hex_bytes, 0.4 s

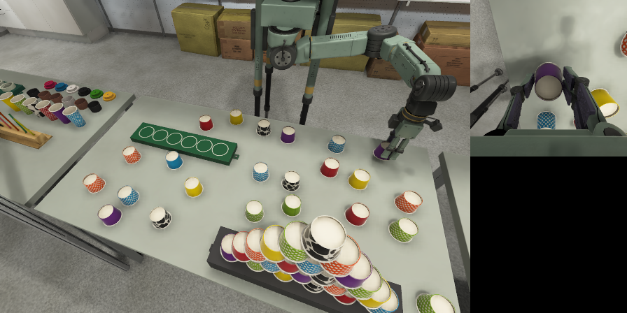R 501 637 512, 0 100 0, -34 0 -94, 52. Base. Camera 1517, -5 78 62, 100 7 0

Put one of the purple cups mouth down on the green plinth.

4358BA69980080080092C800800800
